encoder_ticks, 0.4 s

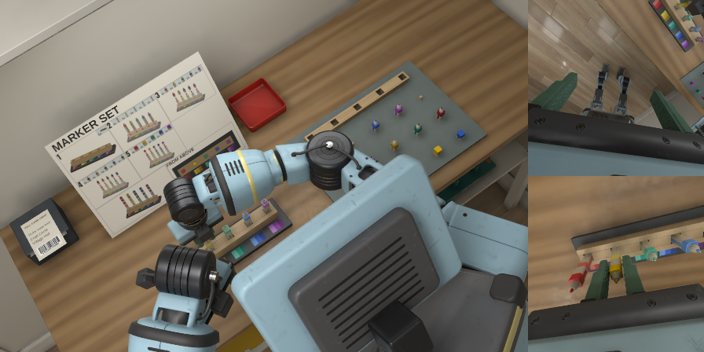R joints 114 21 -83 67 84 -93 76, 623 -141 109, 0 0 -100, -50 -87 0, 21. L joints 153 17 -81 85 -57 110 -103, 423 54 423, 0 0 -100, 0 -100 0, 110. Torso joints 390. Base. Camera 92 228 1481, 30 -36 -88, -89 -43 -13
3346,2283,1101,2812,3008,986,2910,21,3786,2247,1129,3020,1401,3299,872,110,390,0,0,2048

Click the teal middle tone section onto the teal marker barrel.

3351,2282,1105,2811,3011,979,2910,32,3786,2247,1129,3020,1401,3299,872,110,390,0,0,2048
